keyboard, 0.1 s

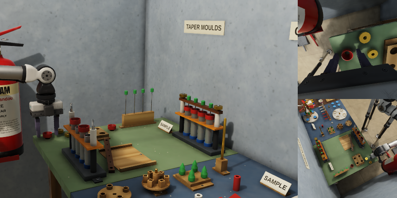R -370 414 1171, 0 100 0, 86 0 50, 54. Base. Camera 1237, 1 23 97, 100 -3 0

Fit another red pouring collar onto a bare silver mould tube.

> x32
